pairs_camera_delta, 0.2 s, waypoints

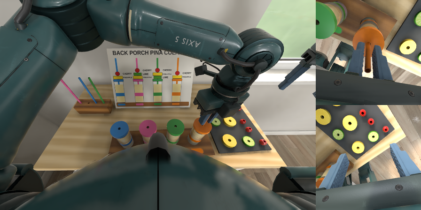R 413 -47 302, 0 65 76, 90 33 -28, 72. L 154 47 338, -1 65 76, 97 -19 18, 15. Base. Head 0 50. Camera 471, 0 -64 -77

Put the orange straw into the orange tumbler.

R: position x=+0 y=+0 z=+0 | L: position x=+0 y=+0 z=+0 rotation rx=+0.0 ry=+0.1 rz=+0.0 grip=+6 | base forward=+0 left=+0 turn_left=+0.0
